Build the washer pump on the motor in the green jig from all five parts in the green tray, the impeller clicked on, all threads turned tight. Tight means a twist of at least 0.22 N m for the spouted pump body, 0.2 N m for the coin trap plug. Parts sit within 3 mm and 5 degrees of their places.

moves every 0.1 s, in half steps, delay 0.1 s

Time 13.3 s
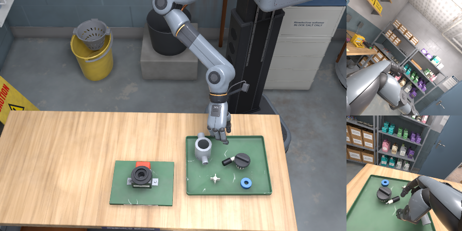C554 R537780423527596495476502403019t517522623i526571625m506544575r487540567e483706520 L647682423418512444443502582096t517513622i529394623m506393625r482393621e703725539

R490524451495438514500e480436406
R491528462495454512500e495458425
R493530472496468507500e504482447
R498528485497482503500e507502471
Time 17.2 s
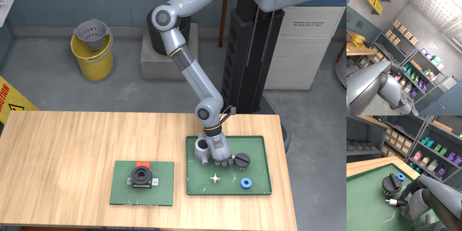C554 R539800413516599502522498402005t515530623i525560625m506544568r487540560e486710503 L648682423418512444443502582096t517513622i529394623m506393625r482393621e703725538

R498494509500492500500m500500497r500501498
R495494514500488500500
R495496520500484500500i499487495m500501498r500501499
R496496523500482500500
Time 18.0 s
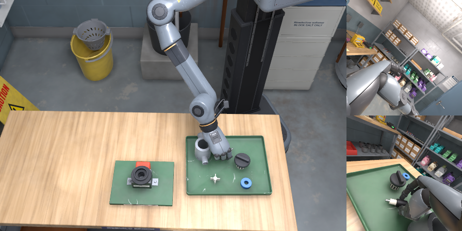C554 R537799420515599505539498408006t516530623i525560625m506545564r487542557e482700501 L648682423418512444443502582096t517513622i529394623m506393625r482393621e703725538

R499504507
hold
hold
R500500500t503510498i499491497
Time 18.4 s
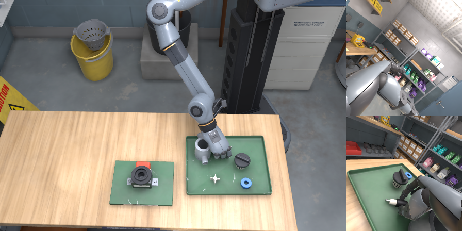C554 R537800421515599505542498409006t516530623i525560625m506545563r486543556e482699501 L648682423418512444443502582096t517513622i529394623m506393625r482393621e703725538

Rt501503499i500497499
R500500500500498500500t500499500i500501500
Rt500499500i500501500
Rt500498500i500502500
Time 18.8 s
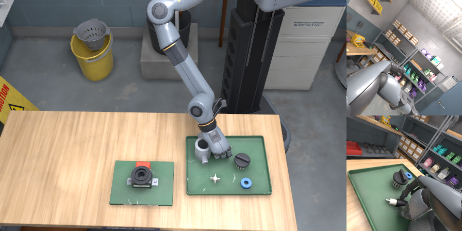C554 R537800421515599505543498410009t516528624i525562625m506545563r486543556e482699500 L648682423418512444443502582096t517513622i529394623m506393625r482393621e703725538

Rt500498500i500502500
Rt501495500i501506500m500500502r500499502
Rt501496500m500499506r500499505
Rt501498500m500498507r500498506
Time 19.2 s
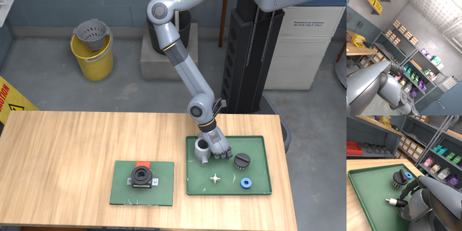C554 R537800421515599505542498409015t516524624i525567625m506544566r487542558e482699500 L648682423418512444443502582096t517513622i529394623m506393625r482393621e703725538

Ri500502500m500499507r500498506
Rm500500505r500499505
R500490503m500501504r500500504
R502478504497500503500
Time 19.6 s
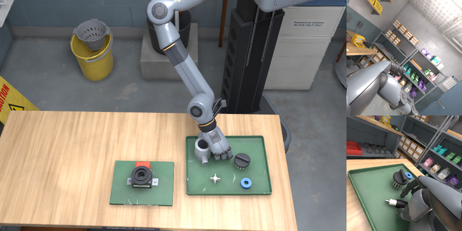C554 R537799421515599505542498409016t517524624i525569625m506543574r487540566e482698500 L648682423418512444443502582096t517513622i529394623m506393625r482393621e703725538

R506478505491500510500
R507486507485500516500
R508488510478502521500
R508488510474502525500
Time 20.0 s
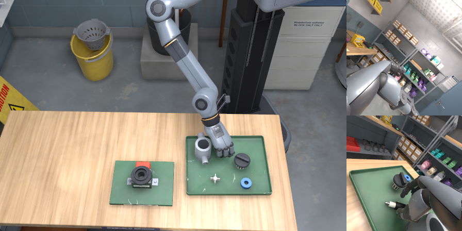C554 R538796421506600497543495410016t517524624i525569625m506544575r487540567e482701506 L648682423418512444443502582096t517513622i529394623m506393625r482393621e703725538

R508492510473502527500
R510492509473502527500
R511494512475502528500
R511496512475500528500
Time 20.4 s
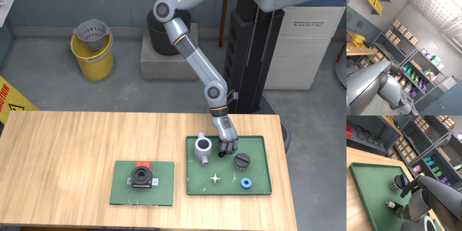C554 R539793423484596476543485411016t517524624i525569625m506544575r487540567e490718525 L648682423418512444443502582096t517513622i529394623m506393625r482393621e703725538

R511498512474500525500e548546554
R512500514474500525500e552542553
R511502512476502524500e555538547
R510506509480502519500
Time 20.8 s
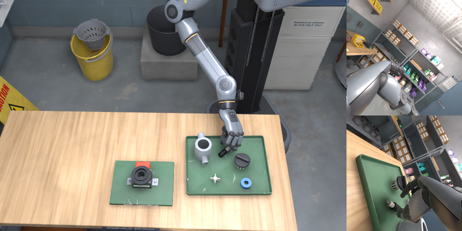C554 R541793425466585459547477414016t517524624i525569625m506544575r487540567e501727536 L648681423418512444443502582096t517513622i529394623m506393625r482393621e703725539

R507506507484500515500
R506506505488500513500
R504508504491500510500
R504508504495498506500
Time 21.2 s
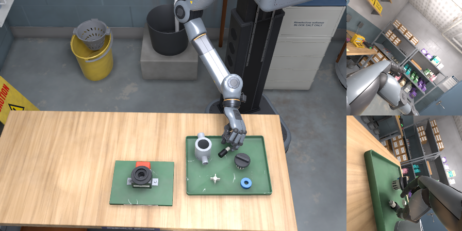C554 R542793426458577452548474416016t517524624i525569625m506544575r487540567e507730540 L648682423418512444443502582096t517513622i529394623m506393625r482393621e703725539

hold
R500502500
hold
hold
hold
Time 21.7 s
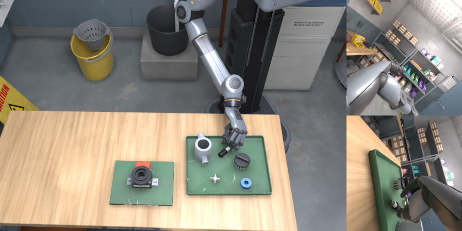C554 R542794426457575450550474417016t517524624i525569625m506544575r487540567e508731540 L648682423418512444443502582096t517513622i529394623m506393625r482393621e703725539

hold
R499508501t500503500i500497500
R499518501t501504499i500497499
R500522500500498500500t501508498i500493498m500500498r500500498
R501520501t500501500i500499500m500499500r500500501
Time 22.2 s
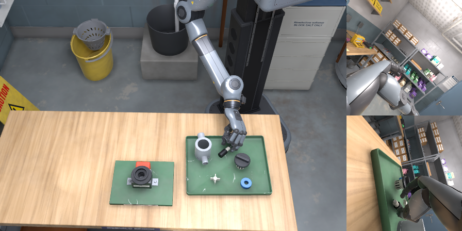C554 R542797427457575450550474417012t517527623i525566624m506544575r487540566e509732540 L648682423418512444443502582096t517513622i529394623m506393625r482393621e703725539

R500516503t500504499i500496499m500500499r500500499
R500510500t500507498i499493498m500500497r500500497
Rt499497501i500503501m500500501r500500501
R500500500t499495502i500505502m500500502r500500502
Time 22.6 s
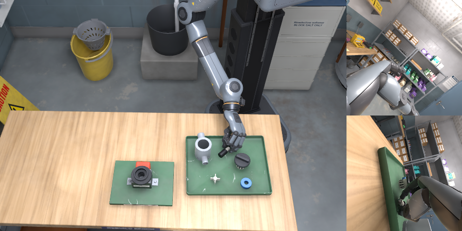C554 R542800427458576450550474418002t517533622i525560623m506544572r487540564e510732540 L648682423418512444443502582096t517513622i529394623m506393625r482393621e703725539

Rt500496501i500504501
Rt501505499i500494499m500500499r500500499
Rt501510498i499489497m500500497r500500497
Rt501511497i499489496
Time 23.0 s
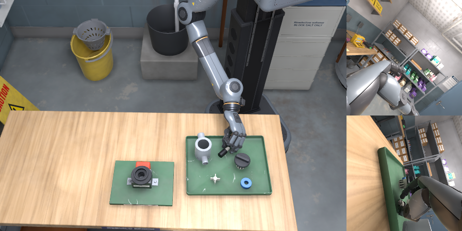C554 R542800427458576450550474418004t517532623i525561624m506544574r487540566e509732540 L648682423418512444443502582096t517513622i529394623m506393625r482393621e703725539

Rt501509497i499492497m500500497r500500497
R500500500t502508498m500500497r500500497
Rm500500497r500500497
Rm500500497r500500497
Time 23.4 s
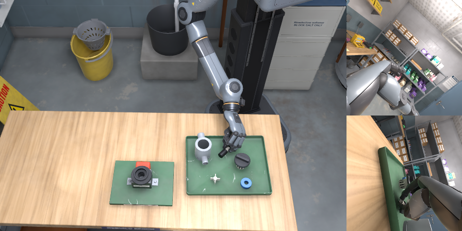C554 R542800427458576450550474418000t516535622i525558623m506544570r487540562e509732540 L648682423418512444443502582096t517513622i529394623m506393625r482393621e703725539

Ri499492498m500500497r500500497
Rt502508498m500500497
Ri499491497m500500497r500501498
R500498500
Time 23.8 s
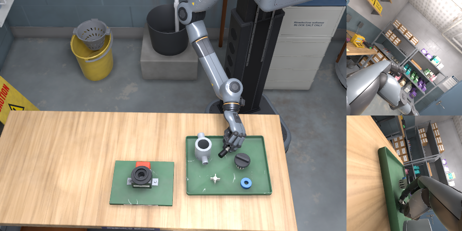C554 R542800427458576450550474418000t516535622i525558624m506544566r487540559e509732540 L648682423418512444443502582096t517513622i529394623m506393625r482393621e703725539

R500490500
R500480500t502509498i499491497m500501499r500501499
R500468500
R500462500
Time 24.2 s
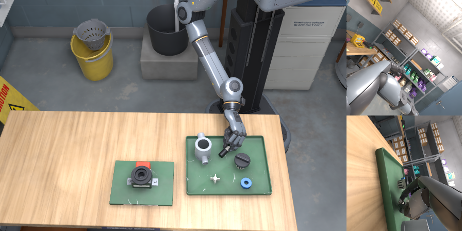C554 R542797427458576450550474418000t516535623i524558624m506544564r487542557e509731541 L648682423418512444443502582096t517513622i529394623m506393625r482393621e703725539

R500470500499500501500t503511497i499490497r500501499
R500482500
R500492500
Ri499489496
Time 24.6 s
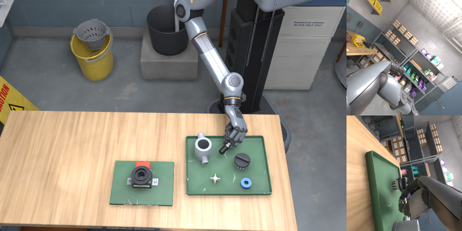C554 R542791427457575450551474418000t516536623i524558624m506545564r486543556e507730542 L648682423418512444443502582096t517513622i529394623m506393625r482393621e703725539

hold
hold
hold
R499486501
R497470500
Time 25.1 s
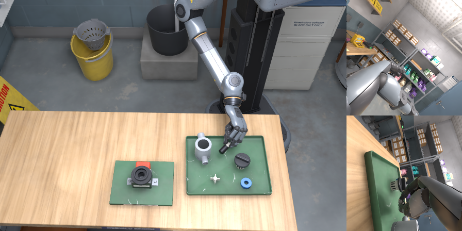C554 R542790427457575450550474418000t516535623i524557624m506545564r486543556e507730542 L648682423418512444443502582096t517513622i529394623m506393625r482393621e703725539

R487448496503506497500
R477430493505514491500
R458424487514532478500e472482486
R441426482524552468500e479494473
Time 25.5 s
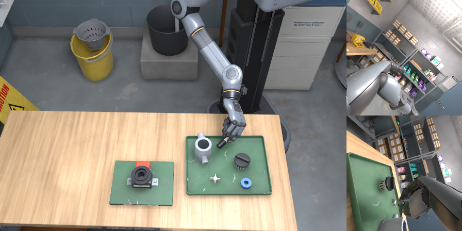C554 R536777425459581459537474411000t516535623i524557624m506545564r486543556e502726541 L648681423418512444443502582096t517513622i529394623m506393625r482393621e703725539

R431438481523560459500e497508470
R424450480520564454500
R418458480514566451500
R413464480509566449500
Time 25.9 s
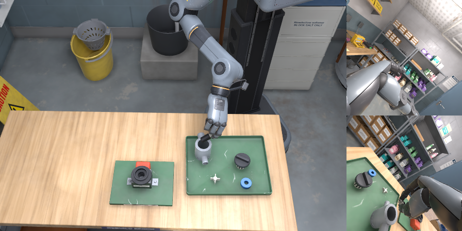C554 R521766422478597488486485402000t516535623i524557624m506545564r486543556e503729536 L648682423418512444443502582096t517513622i529394623m506393625r482393621e703725539

R408474482502566450500
R406482482496566451500
R406488482488566451500e533524484
R407492484481566453500
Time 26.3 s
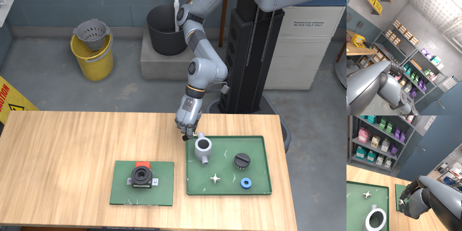C554 R504762419508599490443496418000t516535623i524557624m506545564r486543556e509734533 L648682423418512444443502582096t517513622i529394623m506393625r482393621e703725539

R407496486475566456500t504511497
R409500488471564460500
R412506488466564466500
R416512486463562469500
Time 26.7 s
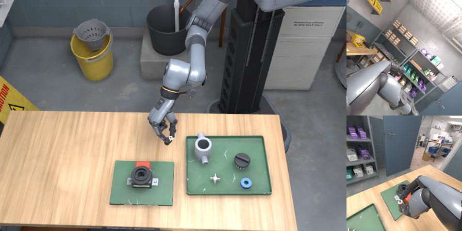C554 R483761414528586457409509459000t516535623i524558624m506545564r486543556e520741528 L648682423418512444443502582096t517513622i529394623m506393625r482393621e703725539

R421516486466552478500e533516478
R427516483475538489500e510506480
R438516482486522495500e496500475
R454518483493510499500e489498477
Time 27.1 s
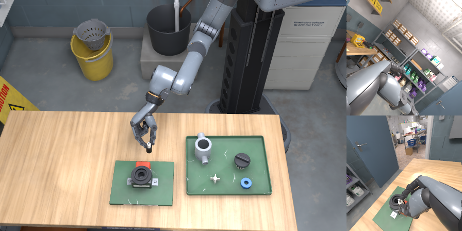C554 R467764410523573435403516484000t516535623i524558624m506545564r486543556e524742523 L648681423418512444443502582096t517513622i529394623m506393625r482393621e703725539

R471516485
R484512491
R494504495
R499500499
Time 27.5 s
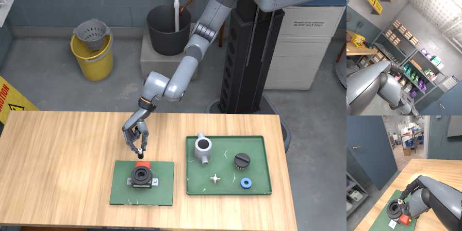C554 R463767408522572434402515485000t516535623i524558624m506545564r486543556e522742520 L648682423418512444443502582096t517513622i529394623m506393625r482393621e703725539

hold
hold
hold
R500500492
R499502480500500497500
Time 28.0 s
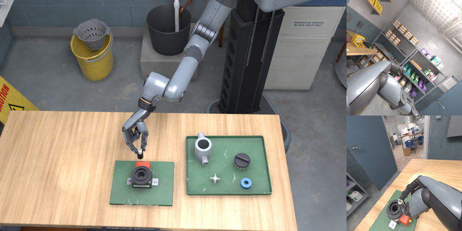C554 R463767408521572434402515485000t516535623i524558624m506545564r486543556e522742520 L648682423418512444443502582096t517513622i529394623m506393625r482393621e703725539

R497508465497500494500
R495516458494500492500
R495520461494500492500
R497520470495500493500
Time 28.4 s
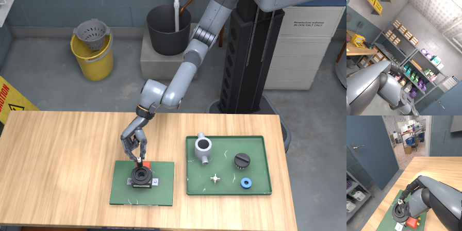C554 R462770399525569432403520484000t516535623i524558624m506545564r486543556e521741512 L648682423418512444443502582096t517513622i529394623m506393625r482393621e703725539

R499516483496500496500
R500512494
R501506499
hold
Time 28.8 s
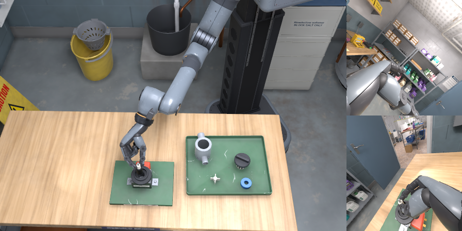C554 R462773396526567430404521484000t516535623i524558624m506545564r486543556e521741510 L648682423418512444443502582096t517513622i529394623m506393625r482393621e703725539

R500500500
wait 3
R500500500
R501502499
R503504497
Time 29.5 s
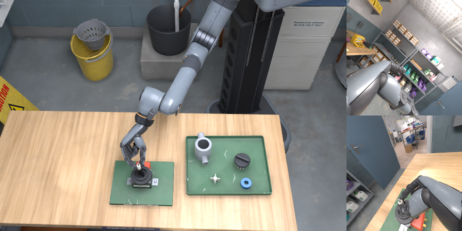C554 R462774396526567430404521484000t516535623i524558624m506545564r486543556e521741510 L648682423418512444443502582096t517513622i529394623m506393625r482393621e703725539

R503506500
R501508501
R500510500
R500510500
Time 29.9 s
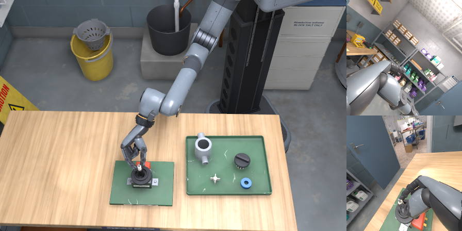C554 R462775396526567430404521484000t516535623i524558624m506545564r486543556e522741510 L648682423418512444443502582096t517513622i529394623m506393625r482393621e703725539

R500510500
R500510500
R500510500t505511496i499488495
R501510501
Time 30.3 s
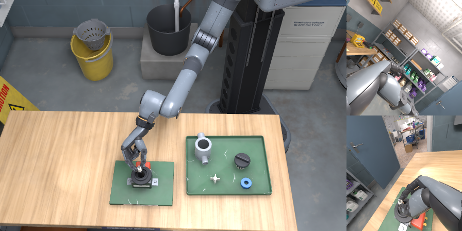C554 R462777396526567430404521484000t516535623i524558624m506545564r486543556e522742509 L648682423418512444443502582096t517513622i529394623m506393625r482393621e703725539

R500510503
R499510501
R500510500
R500508500
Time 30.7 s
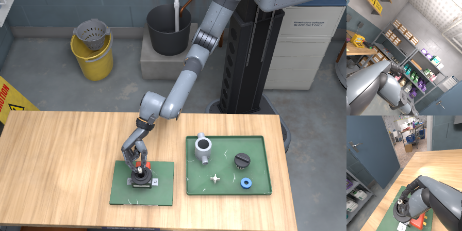C554 R462780396526567430404521484000t517535623i524557624m506545564r486543556e522742509 L648682423418512444443502582096t517513622i529394623m506393625r482393621e703725539

R500508500
R500510500
R501510501
R501510501
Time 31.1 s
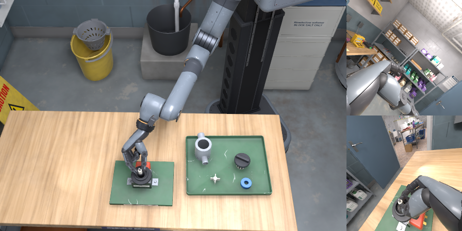C554 R462782396526567430404521484000t518535623i524557624m506545564r486543556e523742509 L648682423418512444443502582096t517513622i529394623m506393625r482393621e703725539

R500508500
R500508500
R500510500
R500510500
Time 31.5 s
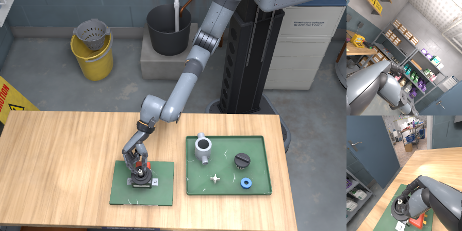C554 R462784396526567430404521484000t518535623i524557624m506545564r486543556e523742508 L648682423418512444443502582096t517513622i529394623m506393625r482393621e703725539

R500508500
R500508500t502512496i499490496
hold
hold
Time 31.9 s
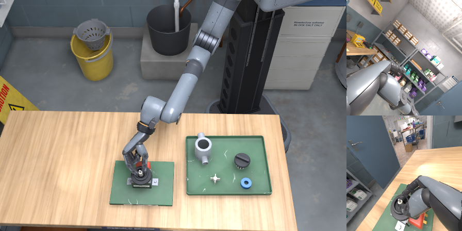C554 R462785396526566430404521484000t517535623i524557624m506545564r486543556e523742508 L648681423418512444443502582096t517513622i529394623m506393625r482393621e703725539

R499502499500500500500
hold
hold
hold
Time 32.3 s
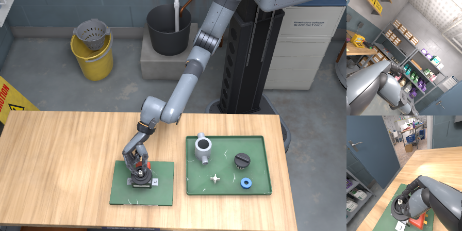C554 R462785396526566430404521484000t517535623i524557624m506545564r486543556e523742508 L648682423418512444443502582096t517513622i529394623m506393625r482393621e703725539

R500500500
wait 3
Rt503511497
Rt502505499i500495499
Rt500499500i500501500
hold
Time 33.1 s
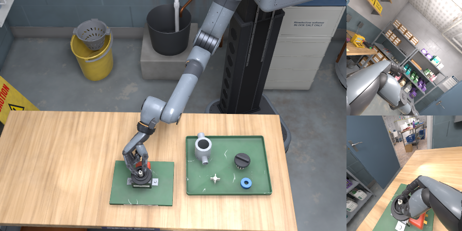C554 R462785396526566430404521484000t517534623i524557624m506545564r486543556e523742508 L648682423418512444443502582096t517513622i529394623m506393625r482393621e703725539

Rt500498500i500502500
Rt500497500i500503500
Rt500496500i500504500
Ri500505500
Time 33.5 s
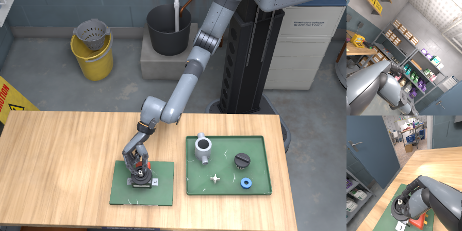C554 R462785395526566430404521484001t517534623i524558624m506545564r486543556e523742508 L648682423418512444443502582096t517513622i529394623m506393625r482393621e703725539

Rt500495501
Rt500495501i501506502
Rt500494501
Rt499494501i500506502
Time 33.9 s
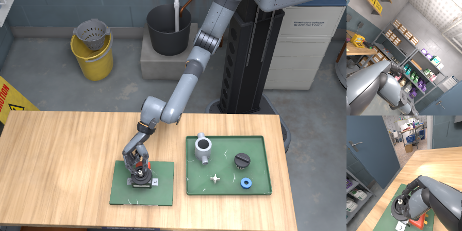C554 R462785395526566430403520484002t517533622i525558623m506545564r486543556e524742508 L648682423418512444443502582096t517513622i529394623m506393625r482393621e703725539

Rt499493501i501507502
Ri501508502
R499498507501500499500
R498494517t498492501i501509502
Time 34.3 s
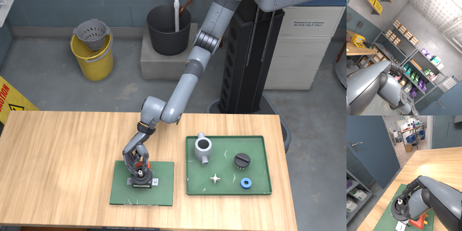C554 R462785395526566430403520484003t518533622i525559623m506545564r486543556e524742508 L648682423418512444443502582096t517513622i529394623m506393625r482393621e703725539

R509482529501500499500
R529468540503500500500t496492501i501508502
R560462535507494504500t499493500i501508500m500499504r500498504e520510550
R586466524515488508500t501491500i501509499m500500506r500499505e505502551
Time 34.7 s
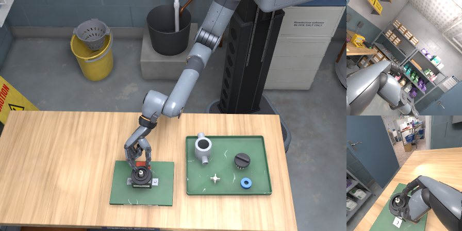C554 R466780402526568431404521484015t516525623i525568625m506545564r486543556e527744517 L647682423418512444443502582096t517513622i529394623m506393625r482393621e703725538

R603474512520486510500t501489500i501511499m500500506r500500506e498498538
R608484503523484513500i501508500m500500506r500499506e487494526
R610492497525482514500m500499505e493498510
R610496494523482513500t500498500r500499503e507502495
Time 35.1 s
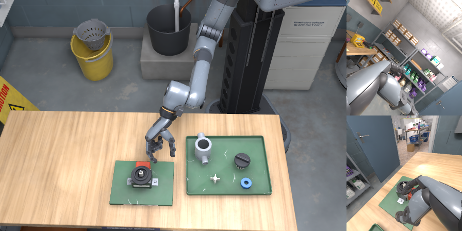C554 R488776405526580446404516477032t516514623i527580625m506544572r487541564e526743523 L648682423418512444443502582096t517513622i529394623m506393625r482393621e703725539

R612498493522482514500m500500502r500500502e516506485
R611500490522482517500e519506476
R611504487522482517500e521506468
R608506487521482516500e525506463
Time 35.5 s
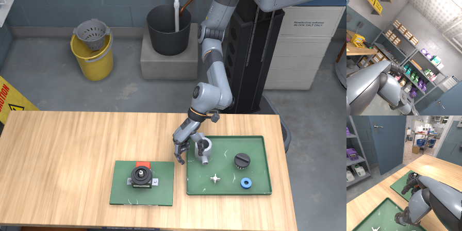C554 R509776404522589461406510468033t516512623i527580625m506544575r487541566e529744520 L648682423418512444443502582096t517513622i529394623m506393625r482393621e703725539

R607510486519484517500e526506459
R605514485519484517500e516500452
R598516484516486515500e513498453
R586516486511490512500e512496457
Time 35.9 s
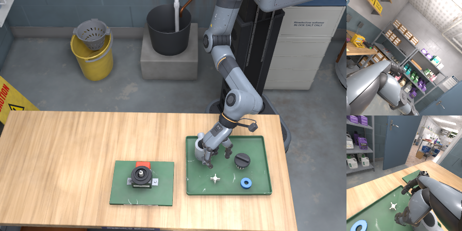C554 R535779401512597479410502457033t516512623i527580625m506544575r487541567e534745509 L648681423418512444443502582096t517513622i529394623m506393625r482393621e703725539

R570518488507494507500e515498465
R553520489
R536518490
R521516492
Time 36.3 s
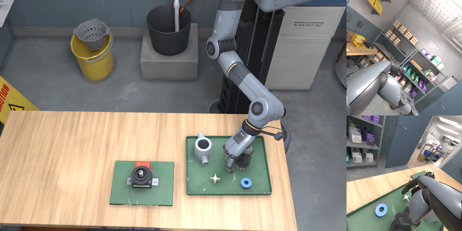C554 R549783399509598484411500454033t516512623i527580625m506544575r487541567e538745503 L648682423418512444443502582096t517513622i529394623m506393625r482393621e703725539

R508512497
R503504500
hold
hold
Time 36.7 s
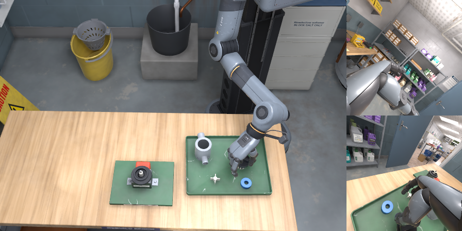C554 R551785398509598484411501454033t516512623i527580625m506544575r487541567e539745502 L648682423418512444443502582096t517513622i529394623m506393625r482393621e703725539

hold
R501508496
R505520491
R509536487
R510546482500498500500
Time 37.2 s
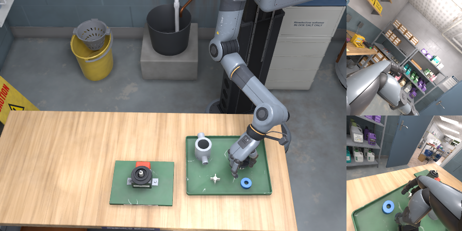C554 R551788397509598484411501454033t516512623i527580625m506544575r487541567e540745501 L648681423418512444443502582096t517513622i529394623m506393625r482393621e703725539

R510546482
R508538485t501503500i500497500
R505528491t501505500i500495500
R503516494t500505500
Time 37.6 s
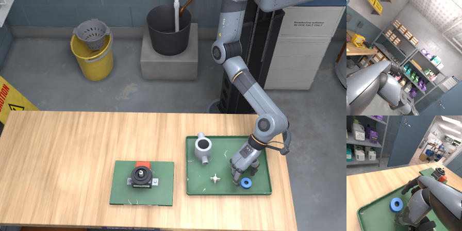C554 R553797394509598485412501453033t516513623i527580625m506544575r487541567e542744498 L648682423418512444443502582096t517513622i529394623m506393625r482393621e703725539

R501506499t500504500i500495500
R500502500t500503500i500495500
Rt500503500i500495500
Rt500503500i500495500
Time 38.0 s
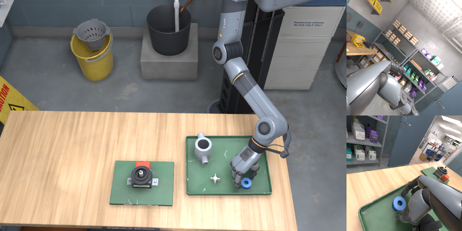C554 R554799393509598484412501453024t517518623i526573625m506544575r487541567e542744497 L648682423418512444443502582096t517513622i529394623m506393625r482393621e703725539

Rt500504500i500495500
Rt500504500i500495500
Ri500496499
Rt501512498i499488497m500500497r500500498
